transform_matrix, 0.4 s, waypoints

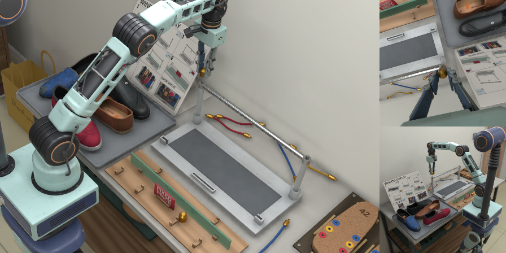R 637 20 267, 0 0 -100, 0 100 0, 25. Base. Camera -500 -941 1380, 55 48 -68, 72 -69 10
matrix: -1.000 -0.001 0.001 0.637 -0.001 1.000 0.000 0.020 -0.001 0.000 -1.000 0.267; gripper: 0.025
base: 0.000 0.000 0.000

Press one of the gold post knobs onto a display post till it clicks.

matrix: -1.000 -0.001 0.003 0.638 -0.001 1.000 0.002 0.018 -0.003 0.002 -1.000 0.263; gripper: 0.001
